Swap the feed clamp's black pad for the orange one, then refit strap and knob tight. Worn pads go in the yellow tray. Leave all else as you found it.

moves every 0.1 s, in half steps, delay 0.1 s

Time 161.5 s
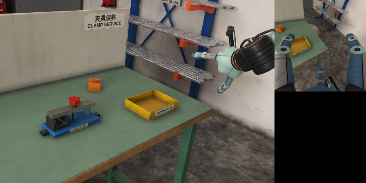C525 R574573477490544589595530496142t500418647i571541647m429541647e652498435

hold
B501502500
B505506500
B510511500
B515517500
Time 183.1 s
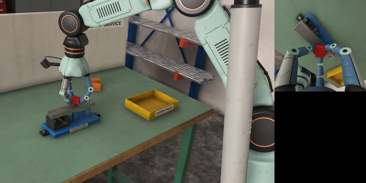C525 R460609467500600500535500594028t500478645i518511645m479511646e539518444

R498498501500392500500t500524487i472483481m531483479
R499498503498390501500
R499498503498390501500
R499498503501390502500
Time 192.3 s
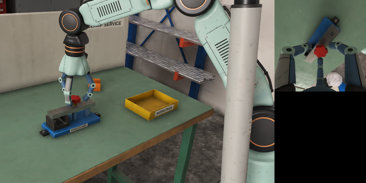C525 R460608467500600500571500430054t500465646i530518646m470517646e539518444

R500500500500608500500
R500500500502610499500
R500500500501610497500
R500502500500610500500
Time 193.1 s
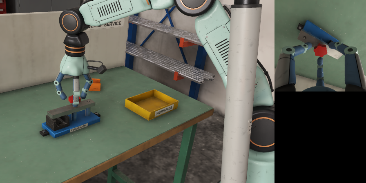C525 R460609467500600500418500443054t500465646i530518646m470517646e539517444

R500500500500608500500
R500500500500608500500
R500500500499608498500
R500500500499608498500
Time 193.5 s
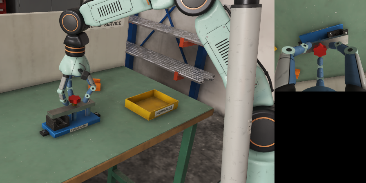C525 R460608467500600500401500512054t500465646i530518646m470517646e539517444

R500500500500608500500
R500500500502610499500
R500500500502610499500
R500500500500608500500
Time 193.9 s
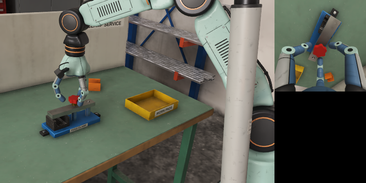C525 R460609467501600500451500587054t500465646i530518646m470517646e538518444

R500500500501610502500
R500500500500610500500
R499500498500608500500
R500500500502608499500t500505500i496497500m505498500
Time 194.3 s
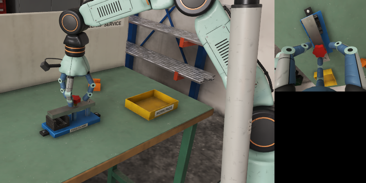C525 R460609467500600500532500595054t500465646i530518646m470517646e539518444

R500500500502602499500t500511500i491494500m510495500
R500500500500594500500t500511500i491494500m510494500
R500500500500556500500t500511500i490494500m510494500
R500500500500512500500t500502499i497498499m503498499
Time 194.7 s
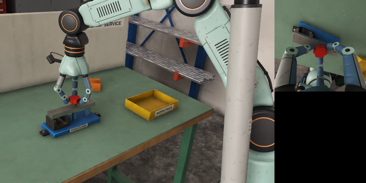C525 R460609467500600500584500554037t500474646i524514646m477514646e539518444

R500500500500462500500t500509496i488493494m513492494
R498500501500420500500t500516492i480489488m522487487
R498498501500400500500t500518491i479487487m524487486
R500498500498394501500t500519491i479487487m525487485
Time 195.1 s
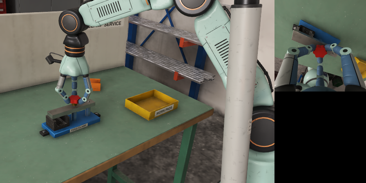C525 R460609467501600500569500572029t500477645i519511645m479511646e538518444

R500498500498392501500t500521489i476485485m528486482
R498498501499392503500t500523487i473483481m531484479
R498498501501392502500t500525486i472483480m532483478
R499496503500392500500
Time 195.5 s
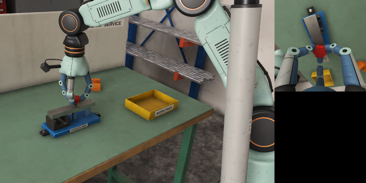C525 R460609467500600500494500600028t500478645i518511645m479511645e539518444

R499496503500390500500m532484478
R499498503500390500500
R499496503500390500500
R499496503498390501500
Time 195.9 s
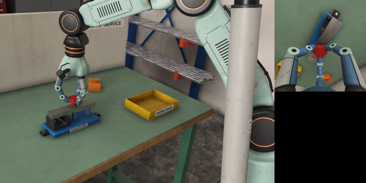C525 R460609466500600500423500564028t500478645i519510645m480511645e539518444

R499496503498390501500
R498496504501390502500
R497496502501390502500
R497496502500392500500m529483479
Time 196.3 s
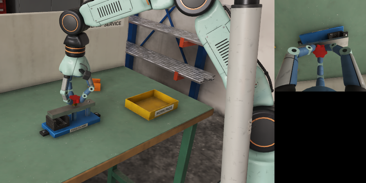C525 R460609467500600500401500485028t500478645i520510645m481511645e539517444

R497498502500392500500
R497496502498390501500
R498496501498392501500
R497496502501392502500
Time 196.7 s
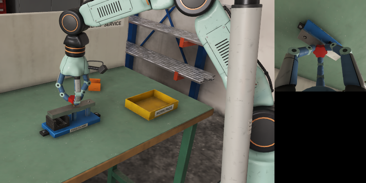C525 R460609467500600500445500417028t500478645i520510645m481512645e539518444

R497496502501390502500
R498496501498392501500
R498496501498390501500
R498496501499390503500t500518491i476487486m522485486
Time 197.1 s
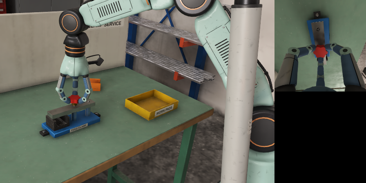C525 R460609467500600500534499406028t500479645i520510645m481512645e539518444

R498496501501398502500t500506497i491495496m508494496
R498496501500408500500t500499500i501500500m499500500
R497498499500442500500t500497500i503501500m498502500
R498498501500478500500t500495500i505501500m497503500
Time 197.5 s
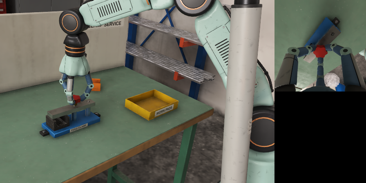C525 R460609467500600500585500447030t500478645i520512645m480513646e539518444

Rt500489501i509504500m492505500
R500500500i509505501m491504501
Rt500493501i506504501m493503501
Rt500497501m497501501
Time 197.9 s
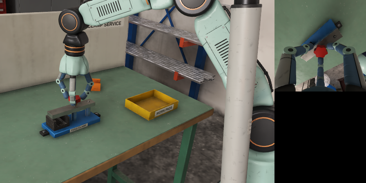C525 R460608467500600500590500456047t500468646i528515646m473517646e539518444

R500500500500508500500m499500500
R500500500500542500500i500501500
R500500500500578500500
R500500500500598500500
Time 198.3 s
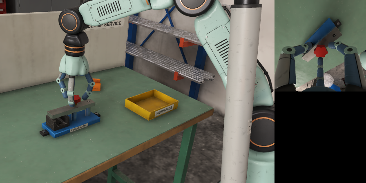C525 R460608467500600500583500444053t500465647i530517646m470518647e539518444

R500500500500606500500
R500500500500608500500
R500500500500608500500
R500500500502608499500
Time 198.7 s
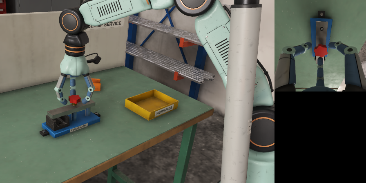C525 R460608467500600500518500402053t500465647i530517646m470518646e539518444

R500500500502610499500
R500502500500608500500
R500500500500610500500
R500500500499608498500
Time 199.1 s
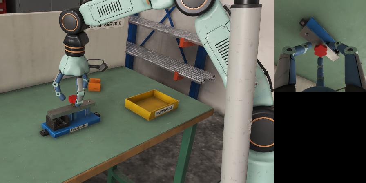C525 R460608467500600500440500420053t500465647i530517646m470518646e539517444

R500500500500610500500
R500500500500610500500
R502500499500610500500
R500500500500610500500
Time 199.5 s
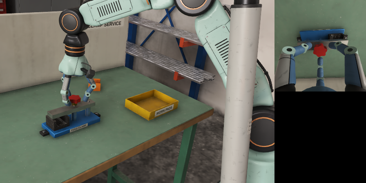C525 R460608467500600500400500490053t500465647i530517646m470518646e539517444

R500500500500610500500
R500500500500608500500
R500500500500608500500
R500500500500608500500
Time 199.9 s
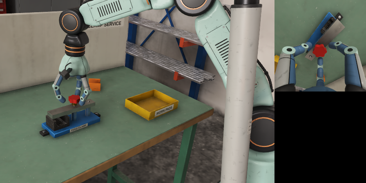C525 R460608467500600500426500568053t500465647i530517646m470518646e539517444

R500500500500608500500
R500500500500610500500
R500500500500610500500
R500500500500608500500
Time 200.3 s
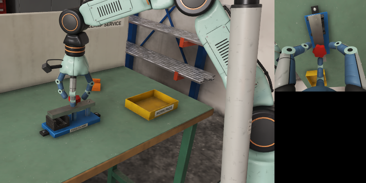C525 R460608467500600500501500600053t500465647i530517646m470518646e539517444

R500500500500610500500t500506500i495497500m505497500
R500500500500604500500t500512500i490494500m510494500
R500500500499592498500t500512500m510494500
R500500500499556498500t500511500i490494500m510494500
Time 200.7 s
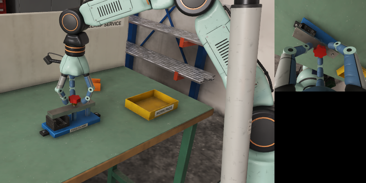C525 R460608467500600500573500568045t500470647i527515646m473516647e539517444

R500500500502514499500t500505500i496498500m504497500
R500500500501462502500t500500499i496498500m499500499
R500500500500420500500t500511495i488493494m514491493
R500500500500402500500t500521489i476485485m527485484
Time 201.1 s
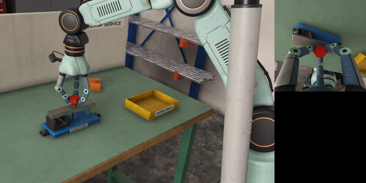C525 R460608467500600500576500566032t500477647i520512647m477512647e539518444

R500500500500394500500t500527485i471482479m533483478
R500498500498390501500t500529484i469481477m535481476
R498498501498390501500i469481477
R499498503500390500500
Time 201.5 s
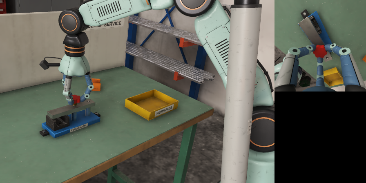C525 R460608467500600500516500599028t500479646i518511646m480511646e539518444

R499498503501392502500
R499498503498390501500
R499498503500390500500
R499498503501392502500
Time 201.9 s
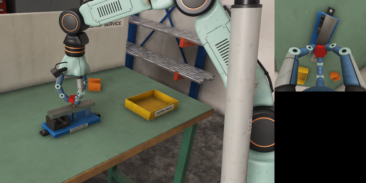C525 R460608466500600500429500570028t500478646i519510646m480511646e539518443

R498498504498392501500
R498498504500390500500
R498498504501390502500
R497498502498390501500
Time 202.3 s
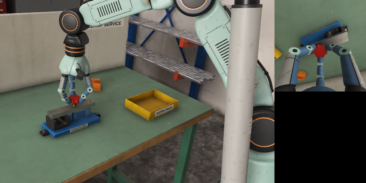C525 R460608467500600500400500495027t500478646i519510646m481511646e539517443

R497498502498392501500
R497498502501390502500
R497498502501392502500
R497498502500392500500
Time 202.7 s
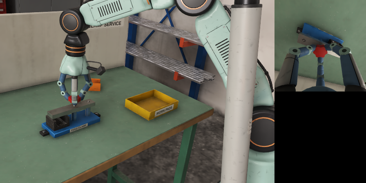C525 R460608467500600500429500430028t500478646i520510646m481512646e539517444

R497498502500390500500i467482476m531480478
R497498502498390501500
R498498501498390501500
R497498499501392502500
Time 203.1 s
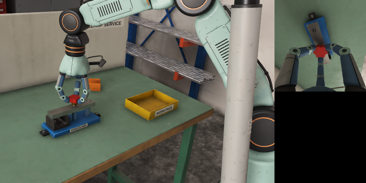C525 R460608467500600500515499401028t500479646i520510646m481512646e539518444

R497498499501394502500
R497498499498396501500
R498498501500406500500
R498498501500444500500
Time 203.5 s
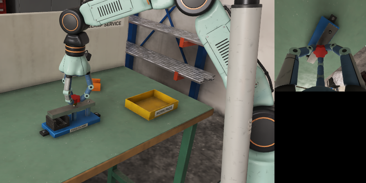C525 R460608467500600500581500441028t500479646i520510646m481512646e539517444

R500496500500482500500
Rt500526486i469483479m529480480
R500496500500500500500t500520490i476486485m522484486
hold
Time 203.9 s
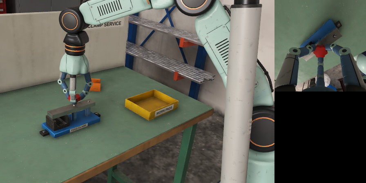C525 R460608467500600500589500455028t500479646i519510646m481512646e539517444

hold
Rm523484486
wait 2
R500496500
R498492501
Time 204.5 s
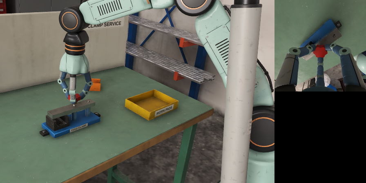C525 R460607467500600500589500455028t500479646i519511646m481512646e539517444

R499486503500504500500
R500482507500510500500
R500482517500526500500
R496486527500542500500
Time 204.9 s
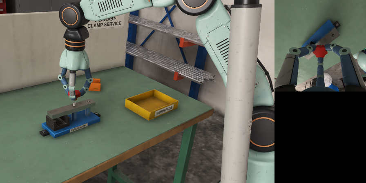C525 R460604468500600500587500450028t500479646i519511646m481512646e540517444

R497492538500560500500
R498498547500572500500t500523488i472485481m526482483
R496502551500576500500t500526486i469483478m529480480
R496510551500578500500t500528484i467481475m532479477
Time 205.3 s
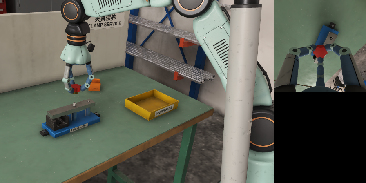C525 R459603479500600500547500412028t500479646i519511646m480512646e538520448

R497526550502576499500
R496540548502574499500
R495554547500572500500
R497566543500568500500
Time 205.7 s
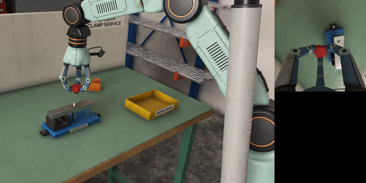C525 R458611489500600500492500400027t500479646i519511646m480512646e534526453

R498566540500562500500
R497560536502554499500
R499550527503540501500
R498536516501526502500t500526486i470483479m529480480
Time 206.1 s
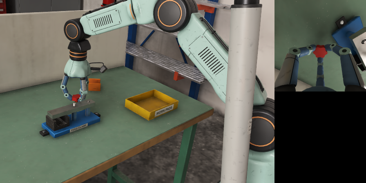C525 R458624497500600500453500412027t500479646i519511646m480512646e530533458

R500522507t500523488i473484482m526482483
R499510503500504500500t500520490i476486485m523484486
hold
Rt500523488i473484482m526482483
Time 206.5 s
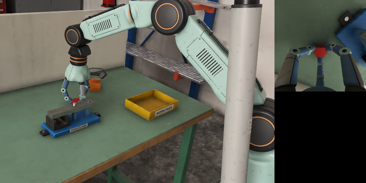C525 R458627498500600500447500415028t500479646i519511646m480512646e529534459

Rt500526486i470483479m529480480
Rt500528484i467481475m532479477
Rt500522489i474485483m525483484
Rt500508497i490494496m509494496
R500500500t500499500i501500500m499500500
Rt500497500i503501500m497501500
Rt500495500i504502500m496502500
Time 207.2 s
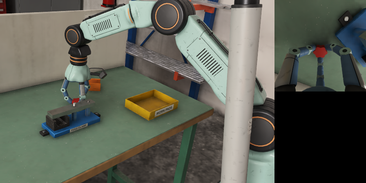C525 R458627498500600500447500415031t500477646i520511646m479513646e529534459

Rt500489500i509505500m491505500
Ri508505500
Rt500494500i506504500m495503500
R500498500t500495500i505503500m496502500
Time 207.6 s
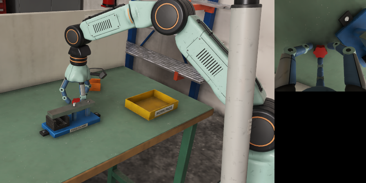C525 R458627498500600500448500415049t500467647i528516646m471517646e529534459

R500494500t500485500i513508500m487507500
R500488500
R499476498500502500500
R499466496500506500500
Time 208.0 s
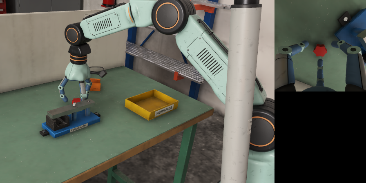C525 R458624498500600500447500415077t500453647i540523646m460523647e530533458

R499458488500520500500
R499454481500536500500
R499452469500556500500
R497452459500572500500
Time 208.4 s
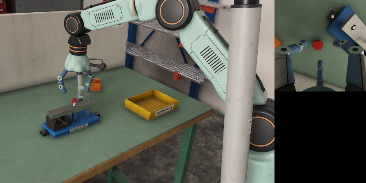C525 R458616495500600500431500427080t500452647i541524646m458524646e531530456

R495456453499582498500
R495462453499586498500
R495474453500586500500
R495484450500588500500
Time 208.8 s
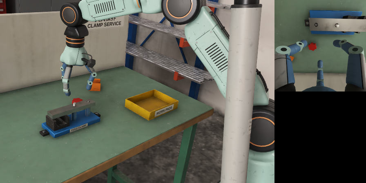C525 R457607485500600500402500481080t500452647i542524646m458524646e534525451

R495492450499590498500
R497498452499588498500
R495500457500578500500
R498500465500566500500
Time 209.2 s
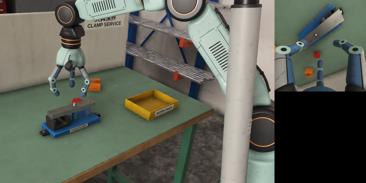C525 R456605474500600500411500546080t500452647i542524646m458524646e535522447

R499500474500548500500
R497500485500530500500
hold
hold
